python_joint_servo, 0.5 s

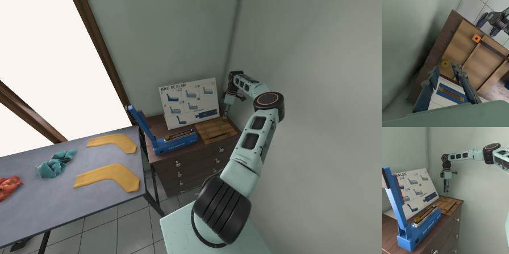R joints -114 -75 -114 54 -64 80 -58, 528 -437 80, 0 0 -100, -65 76 0, 39. Torso joints 370. Base. Camera -7 101 687, 63 -30 -72, -43 -90 0
arm.servo_j([-1.994, -1.310, -1.987, 0.950, -1.112, 1.399, -1.005])
arm.gripper.move(0.039)
torso.move(0.370)
base.move(0.000, 0.000, 0.000)

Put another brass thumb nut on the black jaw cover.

arm.servo_j([-1.996, -1.325, -1.994, 0.955, -1.121, 1.380, -0.997])
